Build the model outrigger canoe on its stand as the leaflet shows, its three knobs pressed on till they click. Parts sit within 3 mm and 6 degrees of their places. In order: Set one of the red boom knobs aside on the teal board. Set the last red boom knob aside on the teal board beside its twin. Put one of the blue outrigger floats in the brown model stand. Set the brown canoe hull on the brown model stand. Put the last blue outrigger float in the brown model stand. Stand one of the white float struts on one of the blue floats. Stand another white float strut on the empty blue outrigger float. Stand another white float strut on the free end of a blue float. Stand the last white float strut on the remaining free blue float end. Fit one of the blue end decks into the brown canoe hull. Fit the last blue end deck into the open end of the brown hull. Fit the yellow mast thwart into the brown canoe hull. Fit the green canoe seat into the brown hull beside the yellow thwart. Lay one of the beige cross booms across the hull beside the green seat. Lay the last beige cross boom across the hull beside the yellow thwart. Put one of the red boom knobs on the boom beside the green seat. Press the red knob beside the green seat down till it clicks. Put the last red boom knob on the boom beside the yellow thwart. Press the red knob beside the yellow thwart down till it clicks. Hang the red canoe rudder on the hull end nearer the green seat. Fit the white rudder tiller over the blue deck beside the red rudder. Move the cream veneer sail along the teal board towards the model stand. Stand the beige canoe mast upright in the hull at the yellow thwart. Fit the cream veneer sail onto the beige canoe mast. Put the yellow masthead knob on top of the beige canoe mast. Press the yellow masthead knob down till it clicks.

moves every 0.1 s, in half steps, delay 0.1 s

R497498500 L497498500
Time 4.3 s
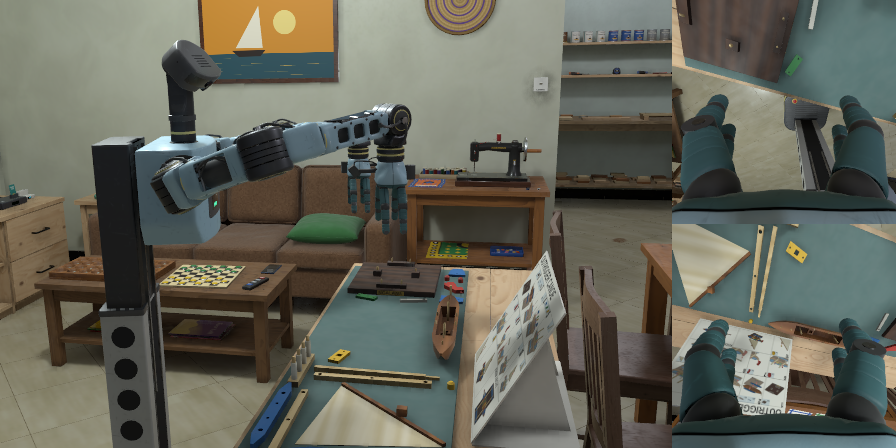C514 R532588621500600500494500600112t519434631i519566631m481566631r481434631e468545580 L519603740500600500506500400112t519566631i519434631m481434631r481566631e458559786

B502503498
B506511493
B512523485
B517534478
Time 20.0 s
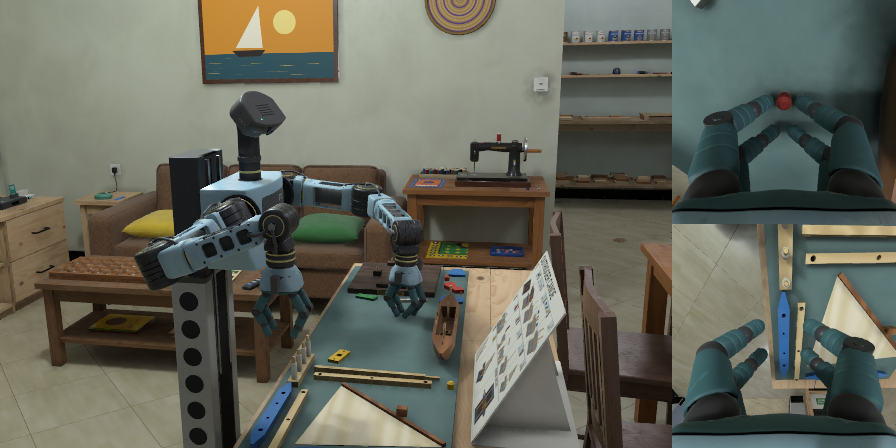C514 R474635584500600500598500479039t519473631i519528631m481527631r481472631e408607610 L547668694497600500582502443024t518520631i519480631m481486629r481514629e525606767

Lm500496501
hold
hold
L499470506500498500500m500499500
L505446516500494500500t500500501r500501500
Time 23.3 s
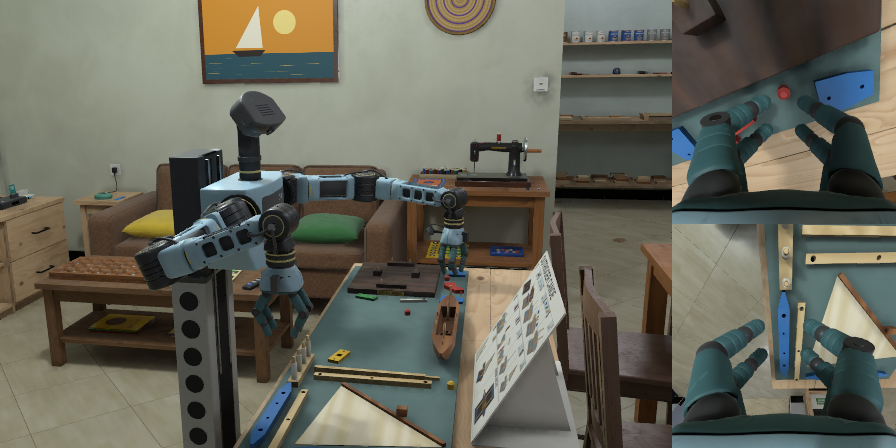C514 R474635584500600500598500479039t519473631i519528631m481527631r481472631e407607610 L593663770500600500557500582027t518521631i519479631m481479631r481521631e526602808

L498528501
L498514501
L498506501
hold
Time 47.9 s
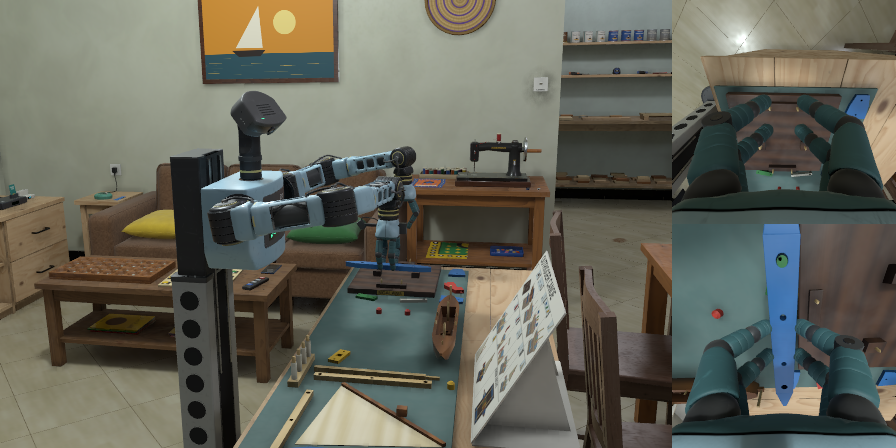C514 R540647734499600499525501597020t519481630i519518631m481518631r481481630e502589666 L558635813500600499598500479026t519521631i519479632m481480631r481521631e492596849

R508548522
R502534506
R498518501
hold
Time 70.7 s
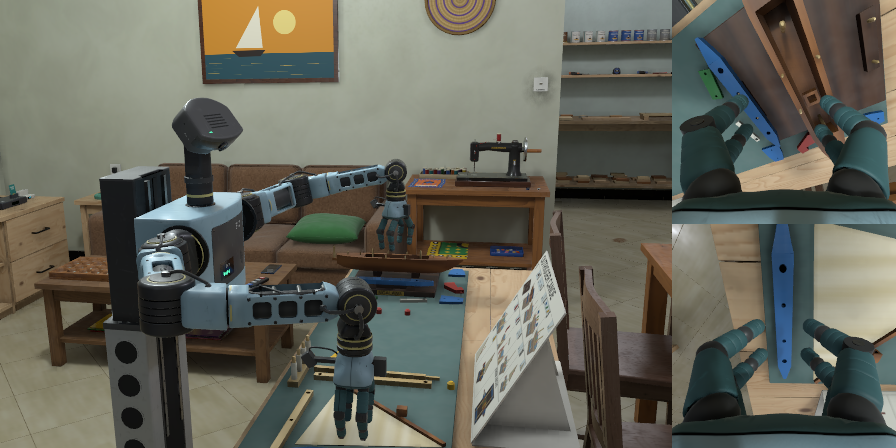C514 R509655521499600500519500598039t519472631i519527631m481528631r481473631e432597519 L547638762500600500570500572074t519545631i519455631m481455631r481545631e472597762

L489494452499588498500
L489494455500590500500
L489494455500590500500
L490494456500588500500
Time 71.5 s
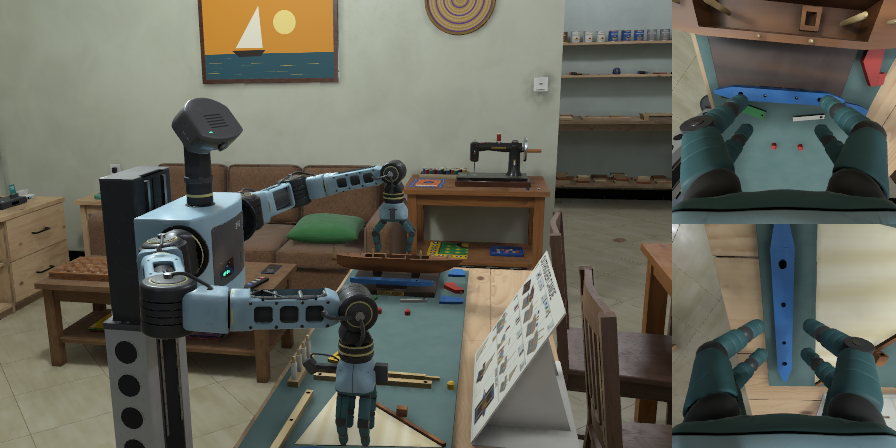C514 R509657521500600500519500598039t519472631i519527631m481528631r481473631e433598519 L544637747500600500598500479074t519545631i519455631m481455631r481545631e471597763

L490494456500588500500
L490494456499590498500
L490494456499590498500
L491494454500588500500e508492494
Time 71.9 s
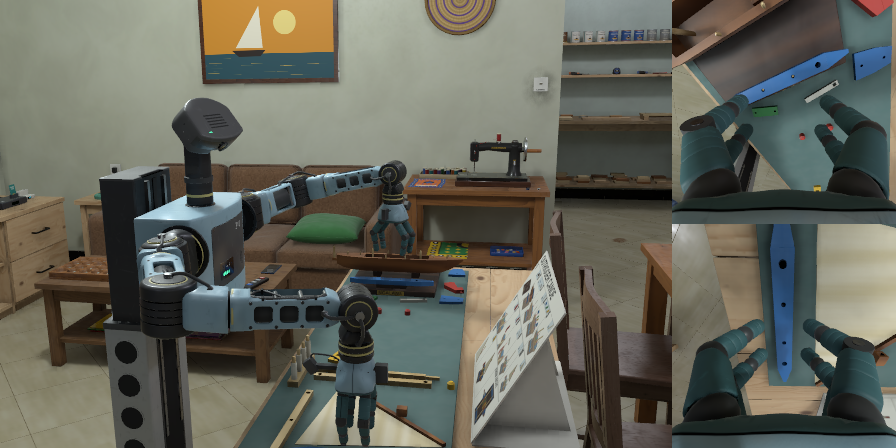C514 R509657521500600500519500598039t519472631i519527631m481528631r481473631e433598519 L543636739500600500575500434074t519545631i519455631m481455631r481545631e471597762

L492494452500588500500
L490494449500588500500
L490494449500586500500
L490494449500580500500
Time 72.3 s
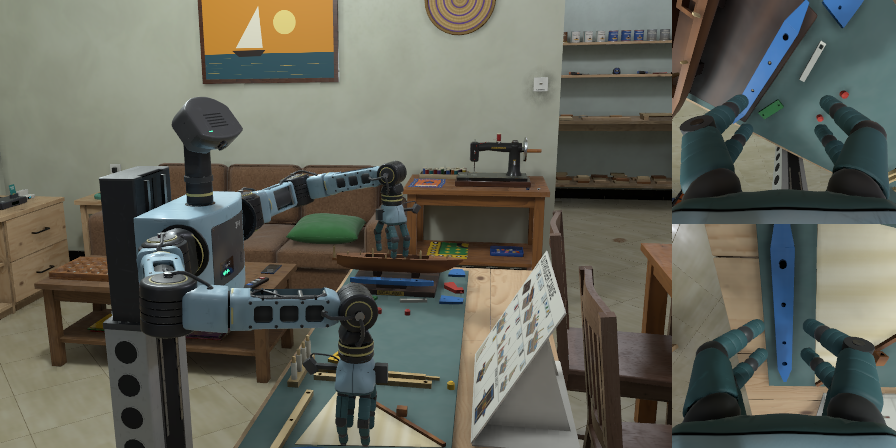C514 R509657521500600500519500598039t519472631i519527631m481528631r481473631e433598519 L542635731500600500533500406074t519545631i519455631m481455631r481545631e473596762

L491494451500574500500
L491494454498562501500
L490496459498550501500
L492496468498534501500
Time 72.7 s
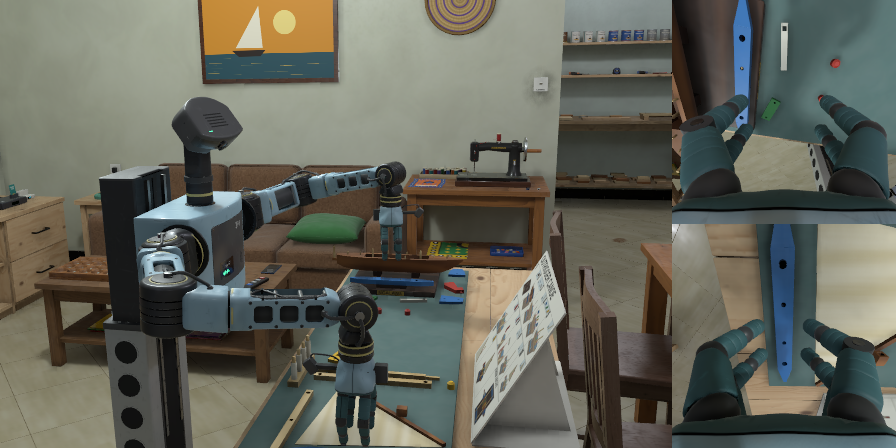C514 R509657521500600500519500598039t519472631i519527631m481528631r481473631e433598519 L540634723500600500493500400074t519545631i519455631m481455631r481545631e475596760

L495498478500522500500
L496498488499512498500
hold
hold
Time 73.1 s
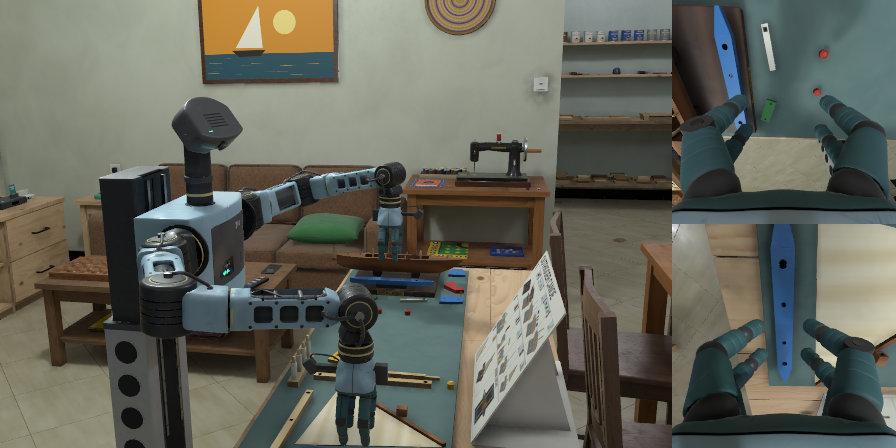C514 R509657521500600500519500598039t519472631i519527631m481528631r481473631e433598519 L540634720500600500480500402074t519545631i519455631m481455631r481545631e476596760

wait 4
L498500501
R500500503
hold
hold
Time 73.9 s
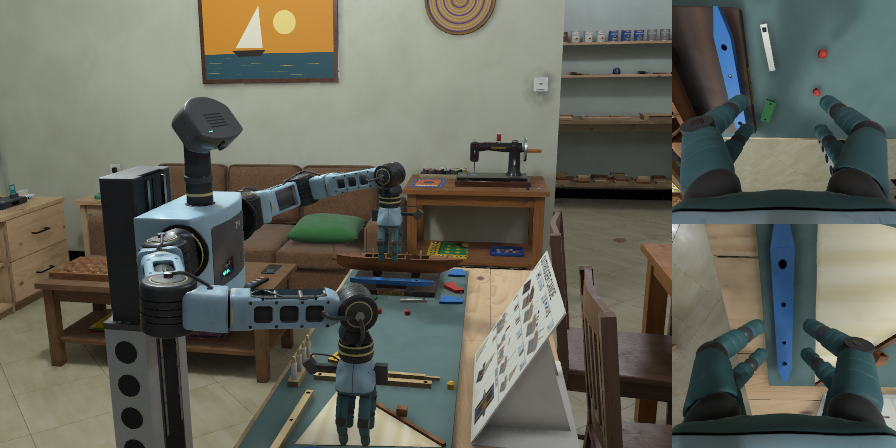C514 R509657521500600500519500598039t519472631i519527631m481528631r481473631e433598519 L540634720500600500480500402074t519545631i519455631m481455631r481545631e476596760

hold
R497520500
R497540500
R497554500
R498552501
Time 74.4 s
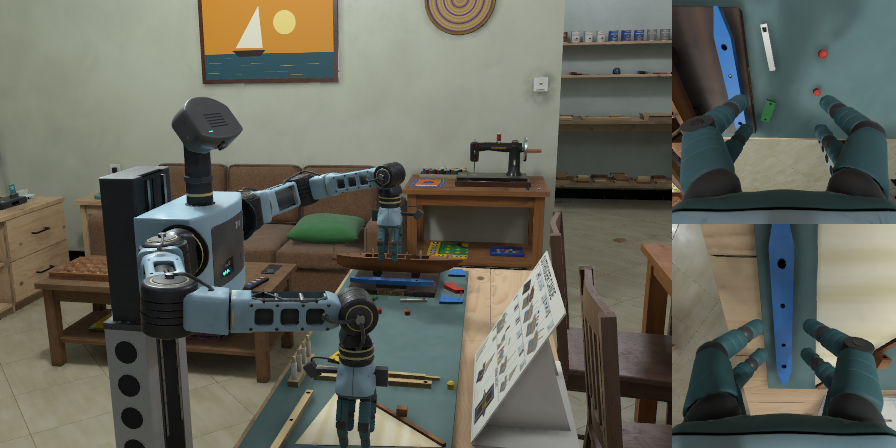C514 R510660521500600500519500598039t519472631i519527631m481528631r481473631e433599519 L540634720500600500480500402074t519545631i519455631m481455631r481545631e476596760

R498542501
R498528501
R497516500
hold
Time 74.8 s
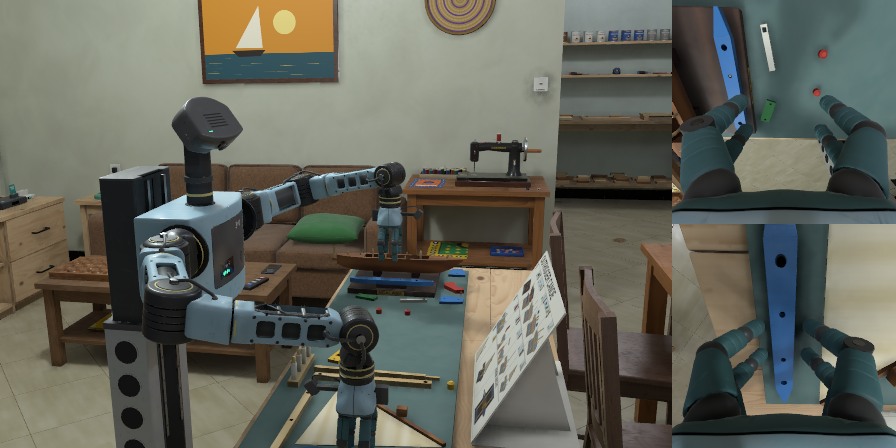C514 R510667521500600500519500598039t519472631i519527631m481528631r481473631e434601519 L540634720500600500480500402074t519545631i519455631m481455631r481545631e476596760

hold
hold
hold
Rt500512500i500488500m500489500r500511500
hold
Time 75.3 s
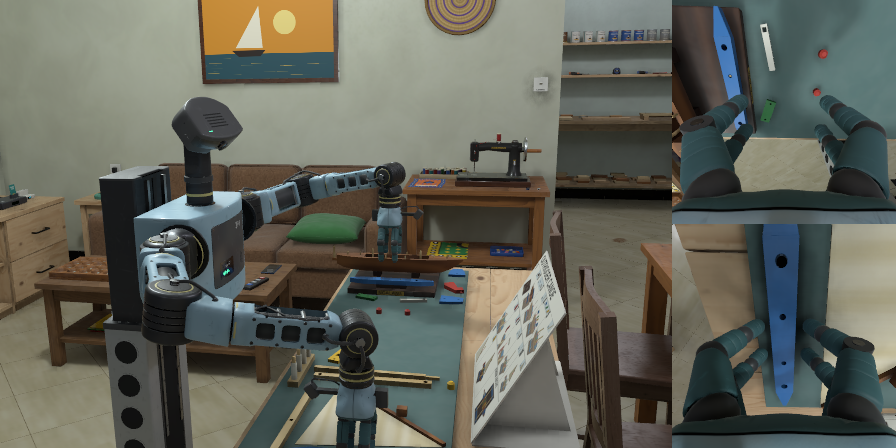C514 R509668521500600500519500598039t519472631i519527631m481528631r481473631e434601519 L540634720500600500480500402074t519545631i519455631m481455631r481545631e476596760

Rt500512500i500488500m500488500r500511500
Rt500502499i500496499m500496499r500504499
Rt500507497i500487495m500488496r500511496
R498500501t500513494i500478490m500480491r500520491
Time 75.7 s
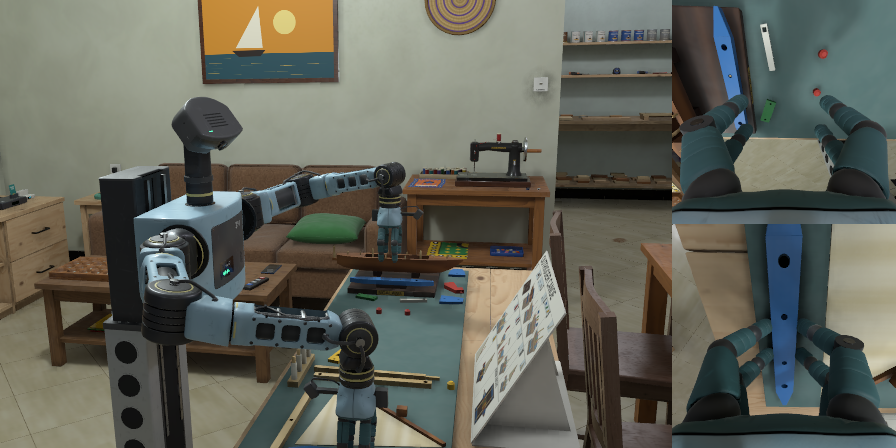C514 R509668521500600500519500598022t519481632i519520632m481520632r481481631e434601519 L540634720500600500480500402074t519545631i519455631m481455631r481545631e476596760

R498488501t500515493i500476489m500477490r500522490
R498468501m500478490
R498448501t500514494e499480498 Le500500497
R498436501
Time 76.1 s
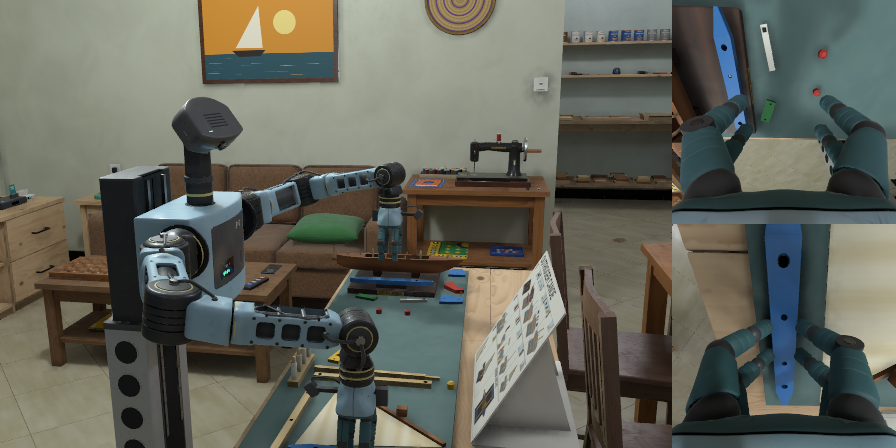C514 R510667521500600500519500598020t519482630i519518631m481518631r481482630e433601519 L540634720500600500480500402074t519545631i519455631m481455631r481545631e476596760

R498440501
R497450500
R497468500
R497482500
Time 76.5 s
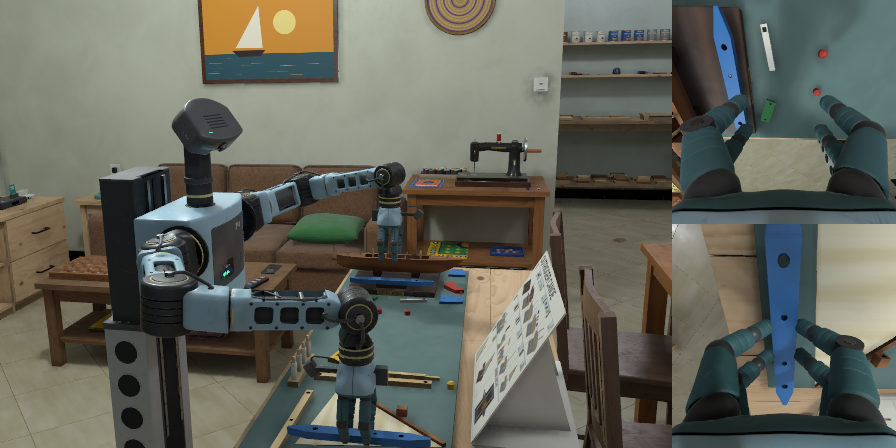C514 R510657521500600500519500598020t519482630i519518631m481518631r481482630e433597519 L540634720500600500480500402074t519545631i519455631m481455631r481545631e476596760

hold
hold
hold
hold
B500504500
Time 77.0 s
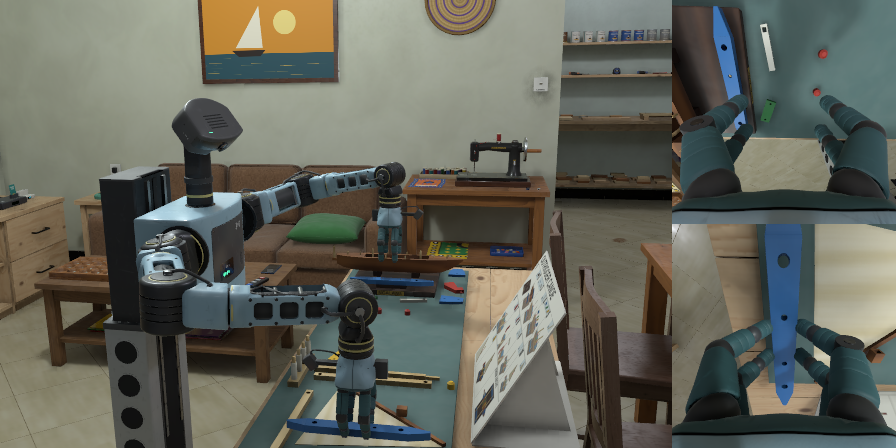C514 R509655521500600500519500598020t519482630i519518631m481518631r481482630e433597519 L540634720500600500480500402074t519545631i519455631m481455631r481545631e476596760

B500510500
B500517500
B500524500
B500532500
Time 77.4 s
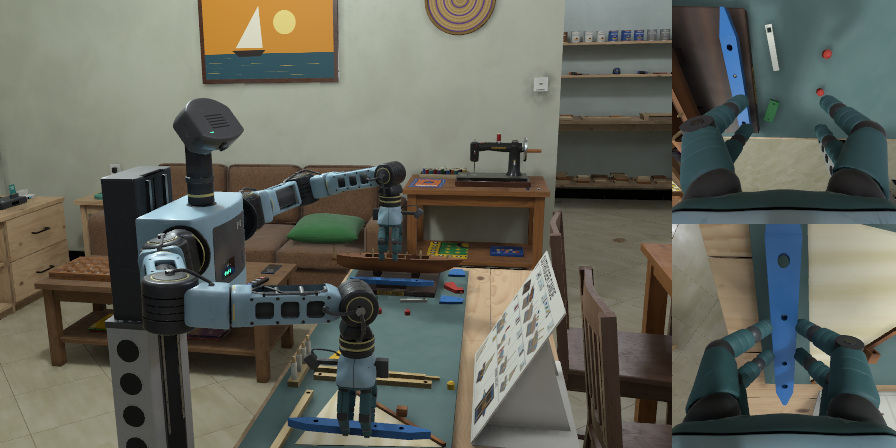C514 R510655524500600500519500598020t519482630i519518631m481518631r481482630e434597523 L540634723500600500480500402074t519545631i519455631m481455631r481545631e477596763

B500538500
B500544500
B500549500
B500555500
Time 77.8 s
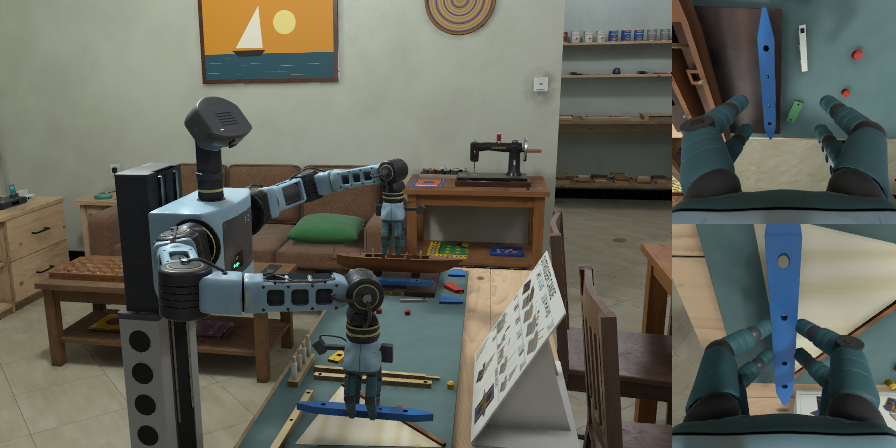C514 R514655540500600500519500598020t519482630i519518631m481518631r481482630e437597538 L544634739500600500480500402074t519545631i519455631m481455631r481545631e480596779

B500559500
B500563500
B499566500
B499568500
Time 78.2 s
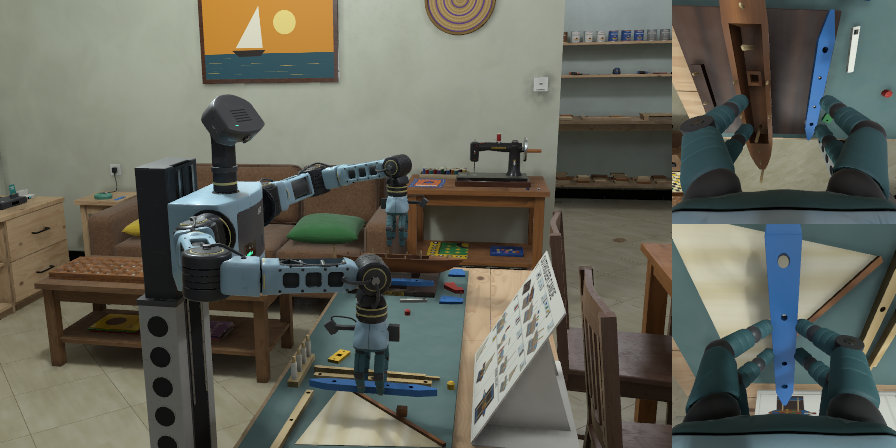C514 R519655564500600500519500598020t519482630i519518631m481518631r481482630e442597562 L549634763500600500480500402074t519545631i519455631m481455631r481545631e485596803

B500570501
B500571501
B500572500
B500571500
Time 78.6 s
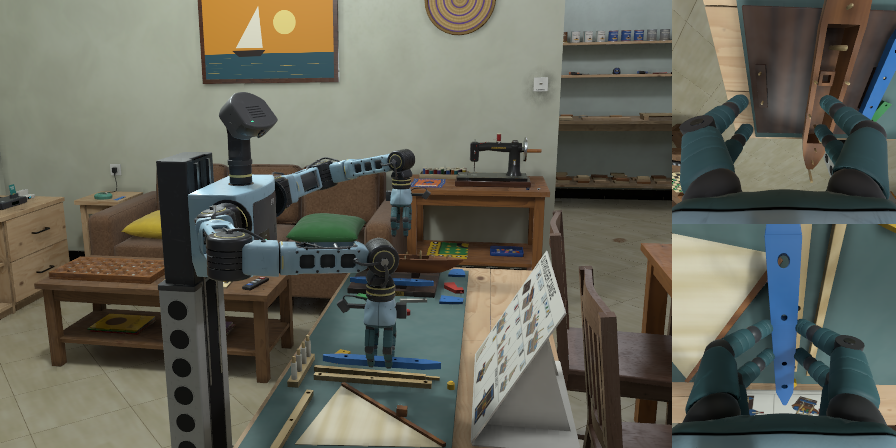C514 R525655594500600500519500598020t519482630i519518631m481518631r481482630e449597592 L555634793500600500480500402074t519545631i519455631m481455631r481545631e492596833

B500570500
B500568500
Rt500513496i500477489 B500565500
B500562500
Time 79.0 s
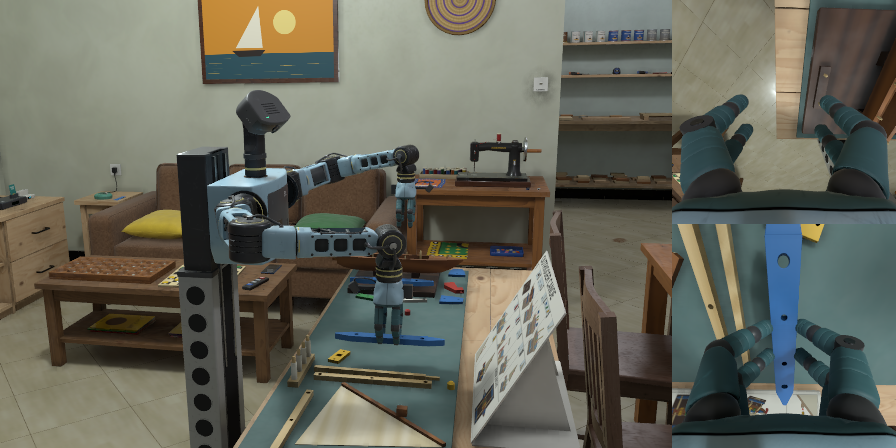C514 R532655624500600500519500598020t519482630i519518631m481518631r481482630e455597622 L562634823500600500480500402074t519545631i519455631m481455631r481545631e498596862

B500558500
B500553500
B500548500
B500543500
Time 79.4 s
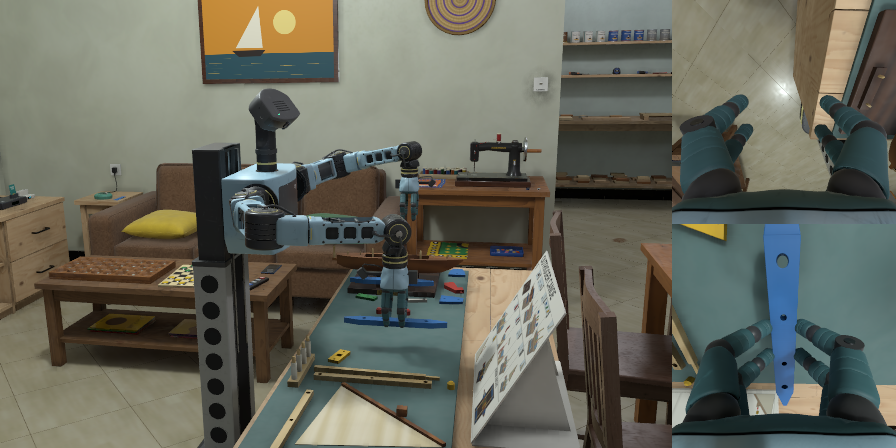C514 R537655649500600500519501598020t519482630i519518631m481518631r481482630e460597646 L567634848500600499480499402074t519545631i519455631m481455631r481545631e503596887

B500537500
B499530500
B499523500
B500516500
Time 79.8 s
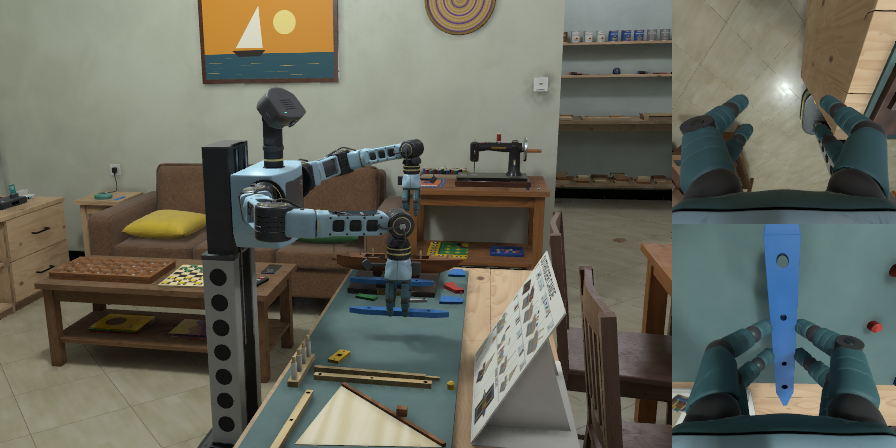C514 R541655665500600499519501598020t519482630i519518631m481518631r481482630e464597662 L571634864500600499480499402074t519545631i519455631m481455631r481545631e507596903

B500509500
hold
hold
hold
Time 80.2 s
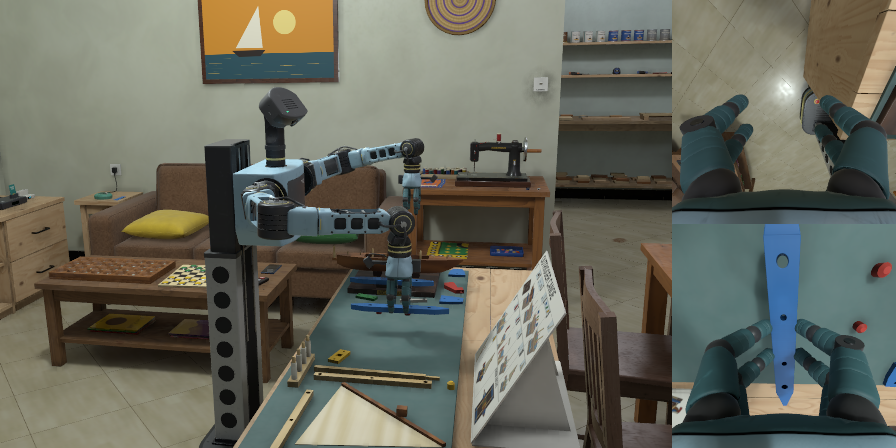C514 R541655669500600500519500598020t519482630i519518631m481518631r481482630e465597667 L571634868500600499480500402074t519545631i519455631m481455631r481545631e508596908

hold
hold
R501492530
R504486562
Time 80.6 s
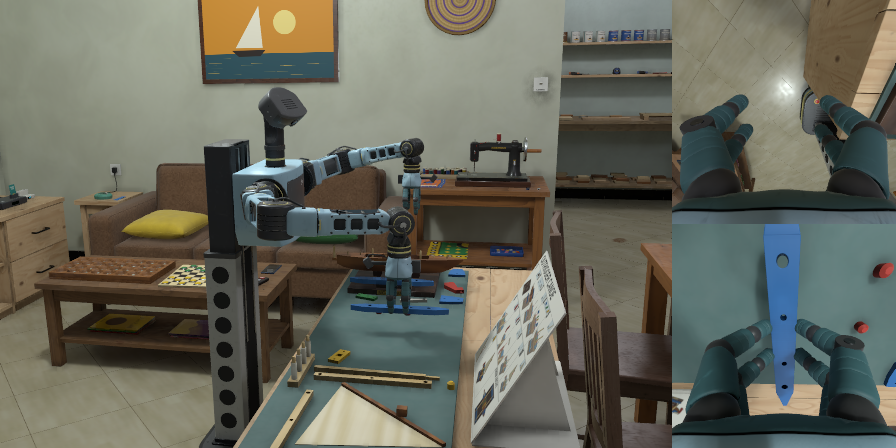C514 R541655669500600500519500598020t519482630i519518631m481518631r481482630e465597667 L571634868500600500480500402074t519545631i519455631m481455631r481545631e507596907

R506478603
R510472633
R513468652
R510468659e563480526
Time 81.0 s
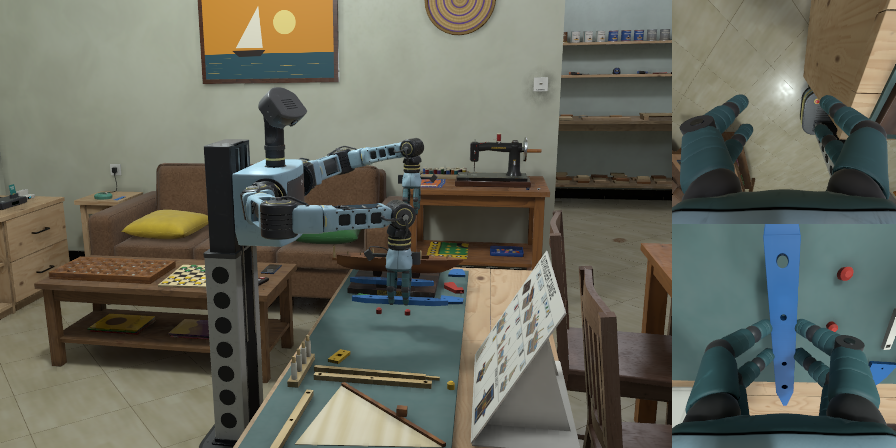C514 R543652682500600499519501598020t519482630i519518631m481518631r481482630e467596667 L571634867500600500480500402074t519545631i519455631m481455631r481545631e508596907

R510468662e572474535
R510466662502502499500
R511466663
R511466663
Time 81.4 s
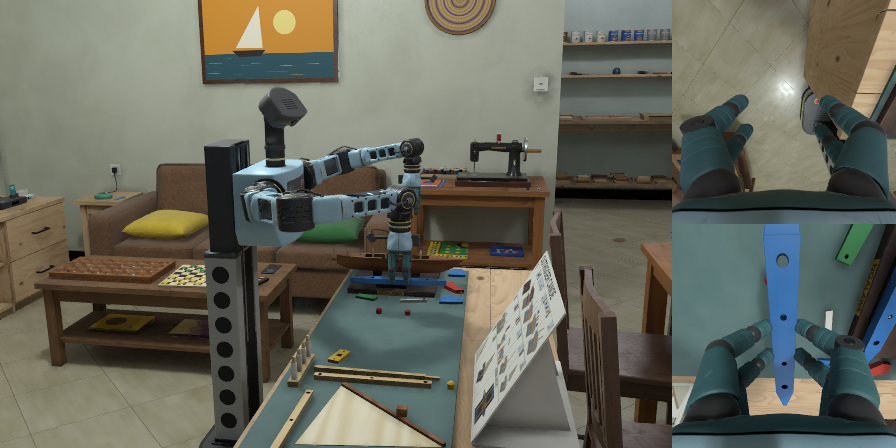C514 R545647708500600499519501598020t519482630i519518631m481518631r481482630e478593672 L571634868500600500480500402074t519545631i519455631m481455631r481545631e508596907

R511468663
R511468663e590478582
R511466663503502500500e586472593
R511466663e582472604
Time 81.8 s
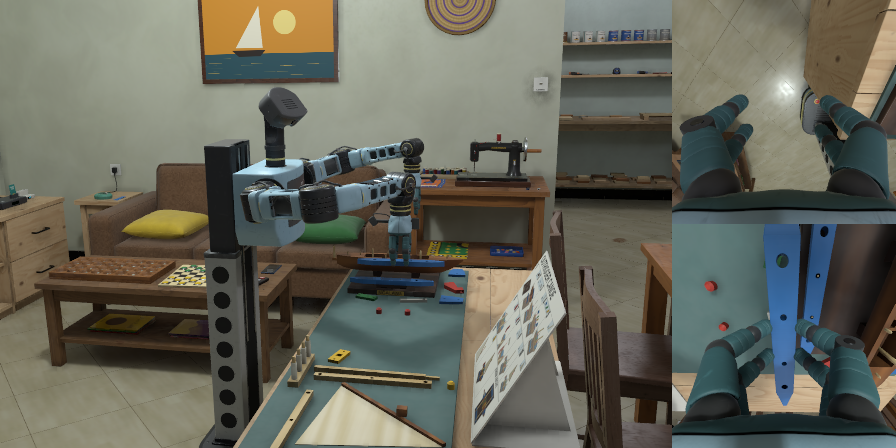C514 R548642735500600499520501598020t519482631i519518631m481518631r481482630e493590682 L571634868500600500480500402074t519545631i519455631m481455631r481545631e508596907

R510466665e575474614
R511466663e567476624
R510466662
R510470662
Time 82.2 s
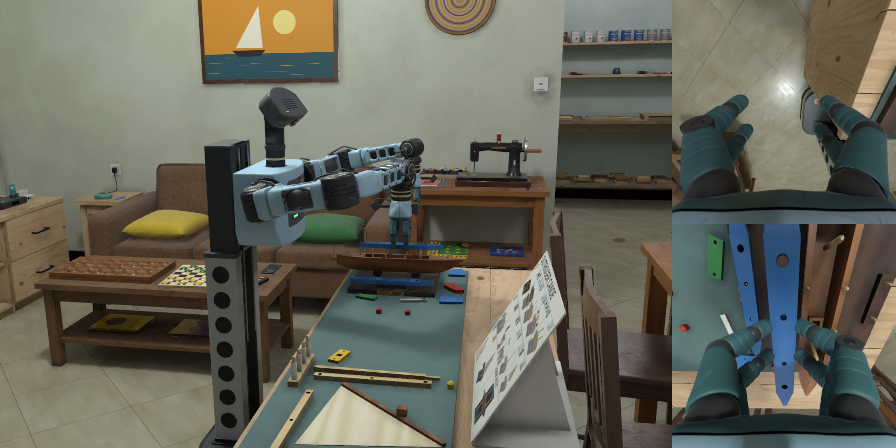C514 R551637761500600499521501598020t519482631i519518631m481518631r481482630e506585700 L571634868500600500480500402074t519545631i519455631m481455631r481545631e507596907

R510484662
R511506656502502499500
R508544630e518522624
R506576596e511536589
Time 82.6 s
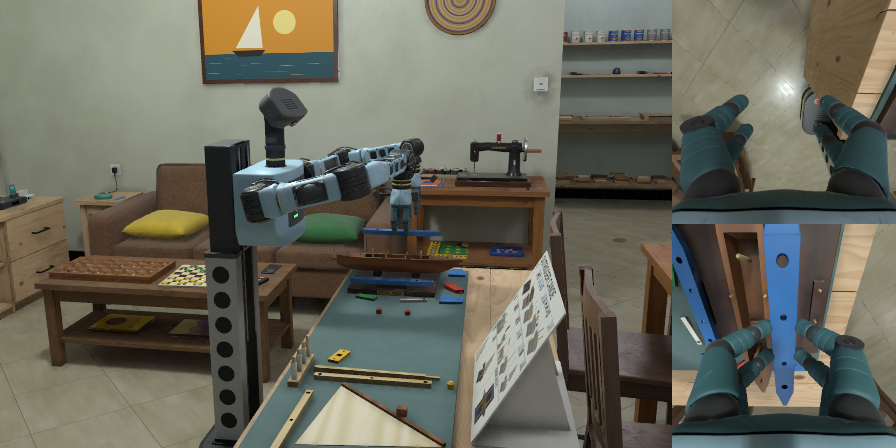C514 R554634788499600499521501598020t519482631i519518631m481518631r481482630e513584723 L571634868500600500480500402074t519545631i519455631m481455631r481545631e508596907

R501590556e506540549
R500586526
R499566508
R497546503
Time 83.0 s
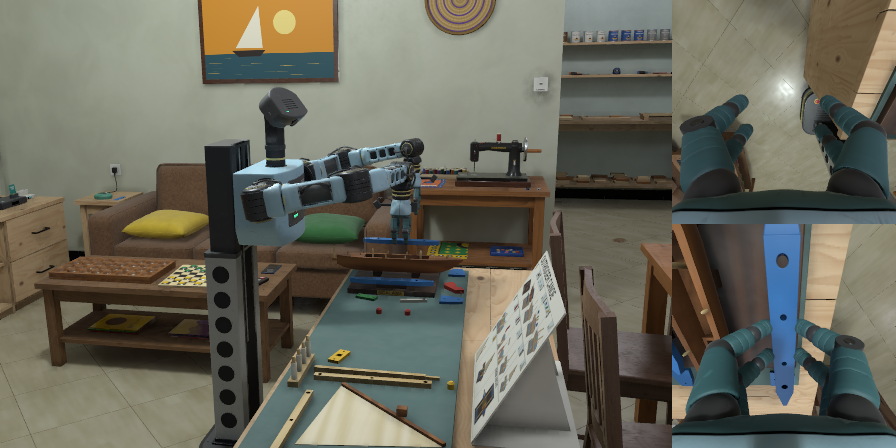C514 R555647800499600499522501598020t519482631i519518631m481518631r481482630e515590735 L571634868500600500480500402074t519545631i519455631m481455631r481545631e508596907

R497524500
hold
R499502498
hold
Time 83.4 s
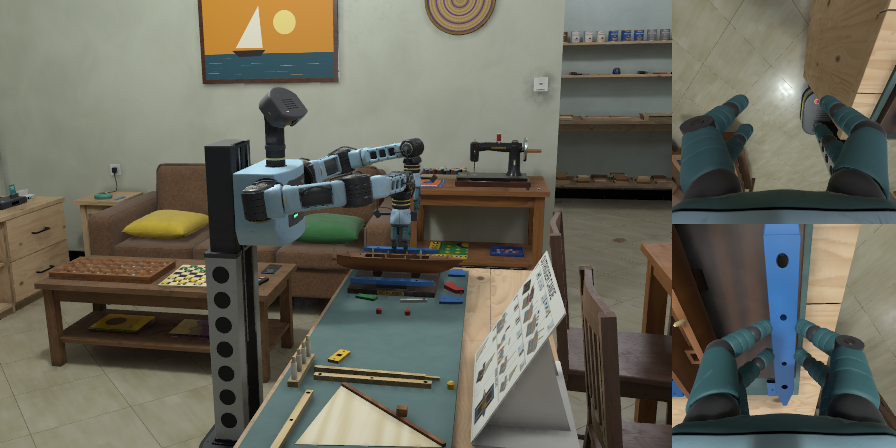C514 R555653801500600499522501598020t519482631i519518631m481518631r481482630e516592735 L571634868500600500480500402074t519545631i519455631m481455631r481545631e508596907

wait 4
R497498497
R496498495
hold
hold
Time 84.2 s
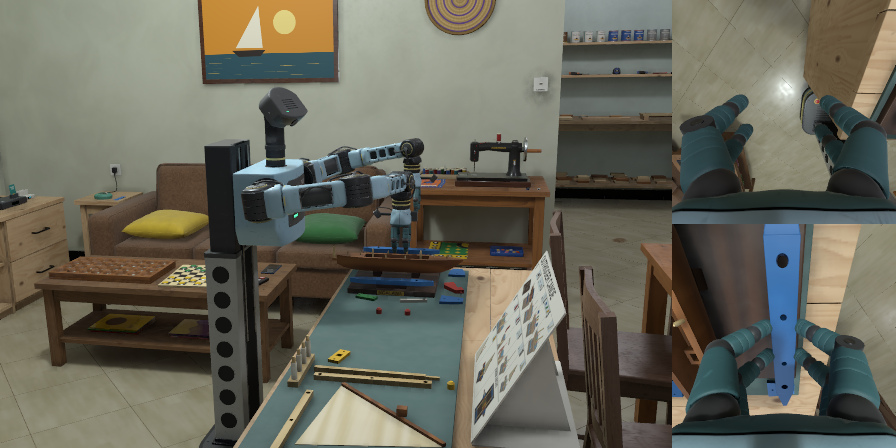C514 R555653801500600500522500598020t519482631i519518631m481518631r481482630e516593735 L571634868500600500480500402074t519545631i519455631m481455631r481545631e508596907

hold
R496512498502500499500
R496522498
R497522497
hold
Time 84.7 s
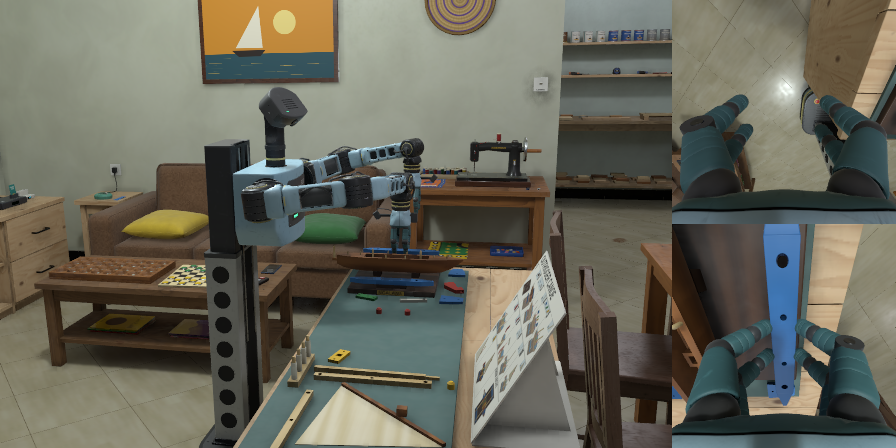C514 R555654800500600500522500598020t519482631i519518631m481518631r481482630e516593734 L571634868500600499480500402074t519545631i519455631m481455631r481545631e508596907

hold
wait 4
R497500500
R499502498
R499506498502502499500
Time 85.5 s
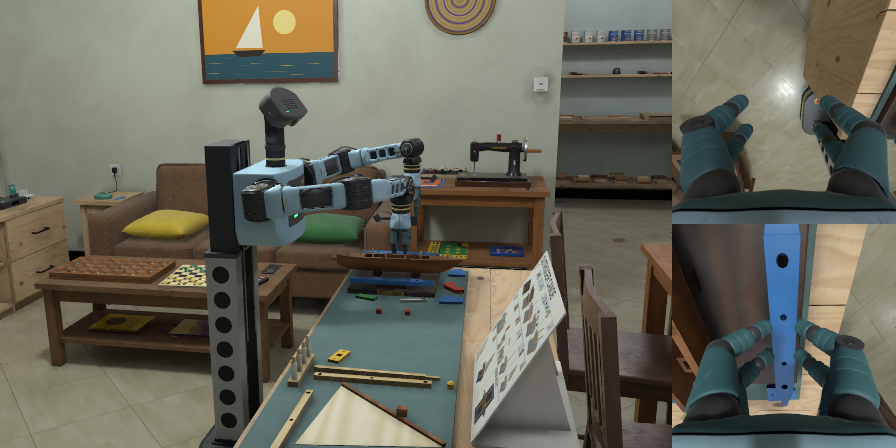C514 R555656800500600500522500598020t519482631i519518631m481518631r481482630e516594734 L571634868500600500480500402074t519545631i519455631m481455631r481545631e508596907

R499508498
R499510498
R499510498
R497510500500500500500
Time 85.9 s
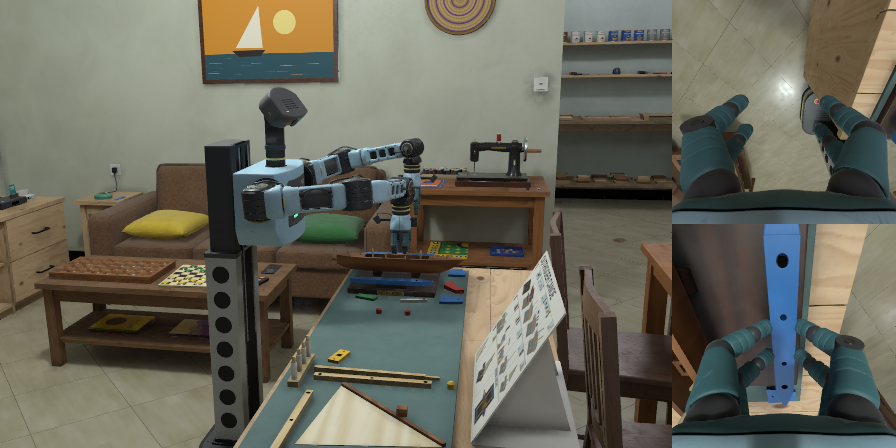C514 R555657800501600501522499597020t519482631i519518631m481518631r481482630e516595734 L571634868500600500480500402074t519545631i519455631m481455631r481545631e508596907

R497510500
R497510500
R499510498
R499508498
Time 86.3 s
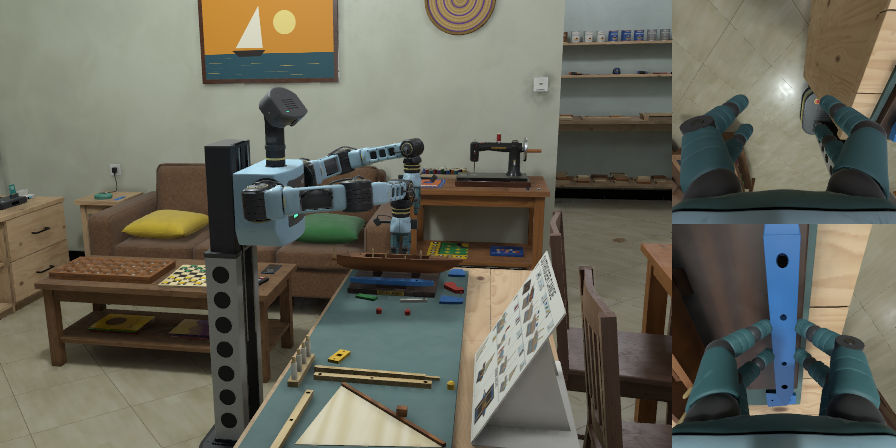C514 R555659801501600501522499597020t519482631i519518631m481518631r481482630e516596734 L571634868500600500480500402074t519545631i519455631m481455631r481545631e508596907

hold
hold
hold
R496500498t500510497i500483493m500483493r500516494
Rt500504499i500494498m500494498r500506498
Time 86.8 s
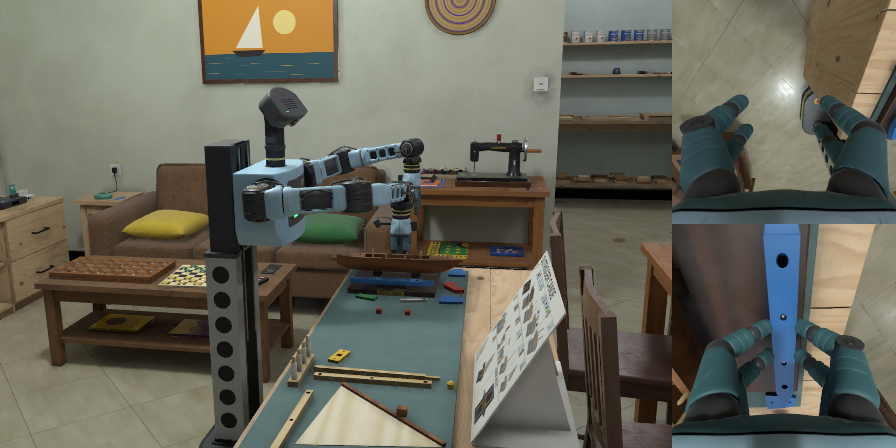C514 R555661801501600501522499597020t519481631i519518631m481518631r481482630e516597734 L571634868500600500480500402074t519545631i519455631m481455631r481545631e508596907

Rt500499500i500501500m500501500r500499500
Rt500497500i500503500m500503500r500497500
Rt500495500i500505500m500505500r500495500
Rt500494500i500506500m500506500r500494500
hold
